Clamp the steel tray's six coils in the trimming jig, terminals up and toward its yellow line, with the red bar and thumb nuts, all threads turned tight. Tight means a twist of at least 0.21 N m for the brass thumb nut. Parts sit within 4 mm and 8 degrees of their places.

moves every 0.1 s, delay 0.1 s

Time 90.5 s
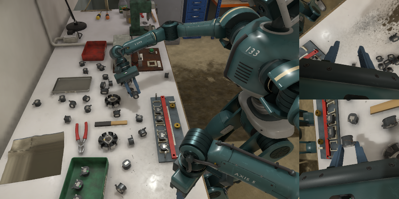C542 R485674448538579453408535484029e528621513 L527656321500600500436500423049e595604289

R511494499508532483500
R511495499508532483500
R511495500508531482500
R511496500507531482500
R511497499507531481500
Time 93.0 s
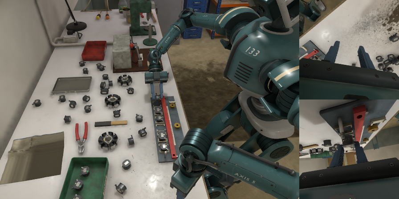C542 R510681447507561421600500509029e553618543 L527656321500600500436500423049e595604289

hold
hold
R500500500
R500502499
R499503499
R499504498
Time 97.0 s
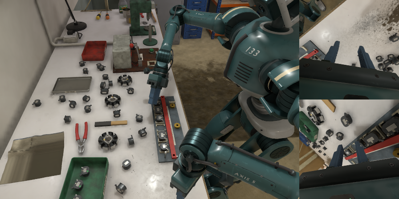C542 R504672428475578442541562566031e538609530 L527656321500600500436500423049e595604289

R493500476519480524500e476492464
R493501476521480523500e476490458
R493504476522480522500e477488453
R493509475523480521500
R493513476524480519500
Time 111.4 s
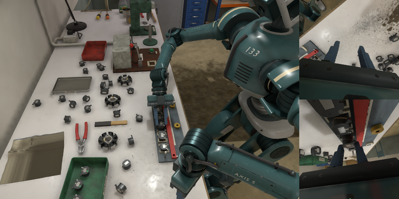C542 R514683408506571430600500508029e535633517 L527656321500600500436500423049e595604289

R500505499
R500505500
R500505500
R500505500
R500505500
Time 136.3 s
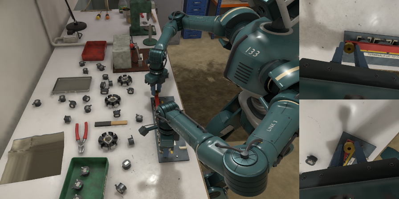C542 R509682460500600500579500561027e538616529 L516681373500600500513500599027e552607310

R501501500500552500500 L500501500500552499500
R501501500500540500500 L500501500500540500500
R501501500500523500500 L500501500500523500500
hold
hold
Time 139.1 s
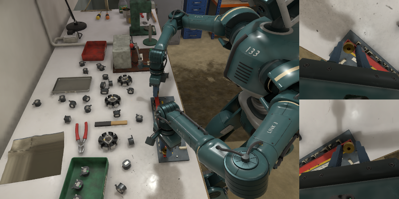C542 R509682460500600500512500599035e537614529 L516682373500600501437500578035e553609310

R500500500500441500500 L500500501500441500500
R500500500500441500500 L500500500499441500500e500503500
R500500500500441500500 L500500500499441501500
R500500500500441499500 L499500500500441501500
R500500500500441499500e498494498 L500500500500441500500
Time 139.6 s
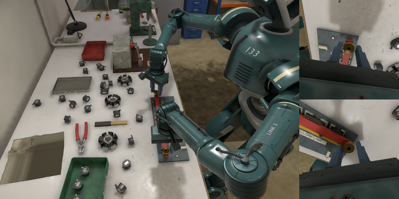C542 R509682460499600500419499559035e537613529 L516682373500600500401500484035e553611310

R499500500500441500500 L500500500500441500500
R499500500500441500500 L500500500500441501500e500502501
R501500500500441499500 L500500500500441501500
R500500499500441499500 L499500500500441501500
R500500500500441499500 L500501500500441500500
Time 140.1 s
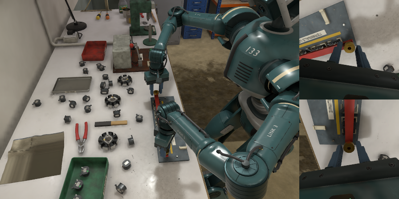C542 R509682460500600500409500458035e536610529 L516682373499600500466500406035e554613309

R500500500500441500500e499494499 L500500500500441500500e500503500
R500500500500441500500 L500499500500441500500
R500500500500442500500 L500500500500442501500
R500500500500441499500 L500500500500441501500
R500500500500441499500 L500500500500441500500e501504500
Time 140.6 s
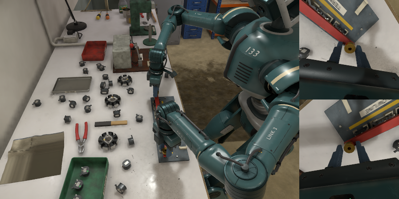C542 R509682460500600499492499400035e536608528 L516682373499600500565500424035e554616310

R500500500500441499500 L500500500500441500500
R500500500500443500500e498493498 L500501500500443501500
R500500500500452500500 L501501500500452501500
R500499500500463500487 L500500500500463500488e500502501
R500500500500479500500 L500499500500479500500
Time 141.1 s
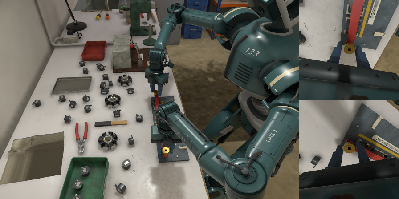C542 R509682460501600499577499436035e535606528 L516682373500600500600500510035e555619310

hold
L499500500
R499501500501505500500 L499500500500505500500
R499501500500526500494 L499500500500526500496
R499501500500547500500 L499500500500547500500
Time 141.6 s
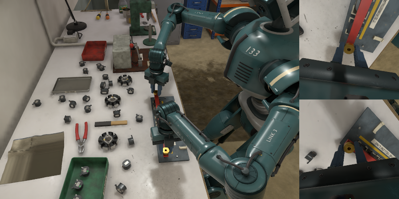C542 R509682460501600500581500441027e535605528 L516682373500600500599500516026e555619310

R499501500500558501500 L499500500500558500500e498493500
R499501500500559501500 L498500500500559499500
R499501500500559501500 L498500500500560499500
R499501500500559500500 L498500500500560500500
R499501500500559500500 L498500500500559500500e499493499
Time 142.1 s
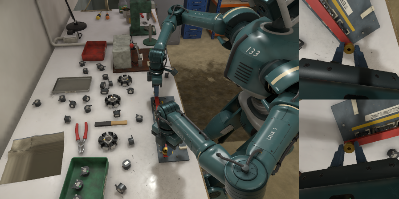C542 R509682460500600499492500400027e536608528 L517682373500600500565500424026e554617310

R499501501500559501500 L497500500500559500500
R499501501500559501500e501502501 L497500501501560500500
R499501501500559501500 L497500501501560500500
R499501501500559501500 L497500501500560500500e498492500
R499501501500559501500 L497500501500560500500
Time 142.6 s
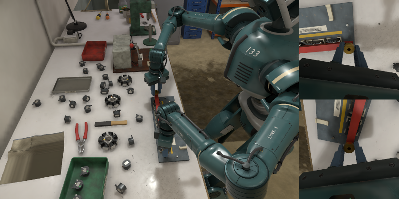C542 R509682460500600500405499468027e536610529 L517682373500600500457500410026e554613309

R499500501500559501500 L498500502501560500500
R499500501500559500500e500503499 L498500502501559500500
R499500501500559501500 L498500502501560500500
R499500501500559501500 L498500502501560500500
R499500501500560501500 L498500502501560500500e498494501
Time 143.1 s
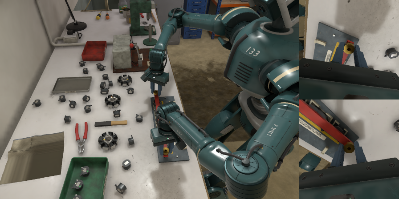C542 R509682460500600500426500567027e537613529 L516682373500600500400500494026e553612310

R499500501501559500500 L499500502501560500500
R499500501500559500500e500503499 L499500502501560500500
R499500501500559501500 L499500502500560499500
R499500501501559501500 L499500502500560499500
R500500501501559501500 L499500502501560499500e498494501
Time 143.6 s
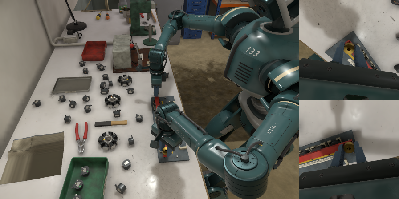C542 R509682460500600500522500597027e537615529 L516682373501600500446501584026e552609310

R500500501500559501500 L499500502501560500500
R500500501500559501500e501501501 L500500501501560500500
R500500501500560500500 L500500501501560500500
R500500500500557500500 L500500501500558499500
R499500500500549500500 L499500501500549499500
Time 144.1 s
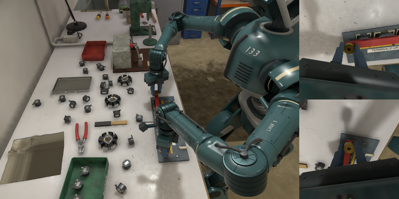C542 R509682460501600500592499538026e538616529 L516682373500600500537500593026e552607310

R499500500500537500500 L499500501501537500500e499496501
R499500500500521501500 L499500500501521500500
hold
hold
R499500500500500500510 L499500500500500500510
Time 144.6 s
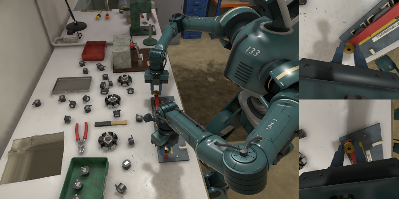C542 R509682460501600500600499495026e538618529 L516682373501600500574500567026e552606311

R499500500500500500509
L500500500
R501500500 L501500500500499500500
R501500500500499500500
R500500500500485500500 L500500500500485500500
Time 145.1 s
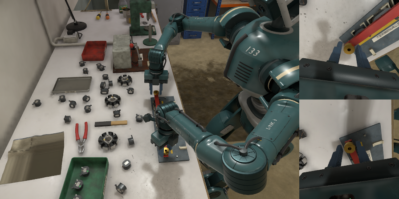C542 R509682460501600500600499494035e538618529 L516682373500600500574500567036e551606311

R500500500500462500500 L500500500500463500500
R500500500500446500500 L500500500500446501500
R500500500500442499500e497493499 L500500500500441501500e502502499
R500500500500441499500 L500500500500441500500
R500500500500441500500 L500500500500441500500
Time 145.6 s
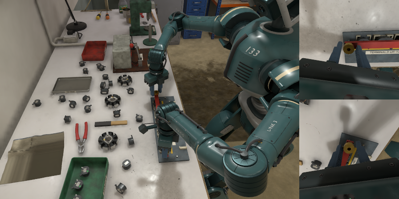C542 R509682460501600500576499565035e538617529 L516682373500600500507500600036e552608310

R500500500500441500500 L500500500500441500500
R500500500500442500500 L500500500499442500500e500502500
R500500500500441499500e498493499 L500500500499441500500
R500500500500440499500 L500500501500441501500
R499500500500441500500 L500500500500441501500
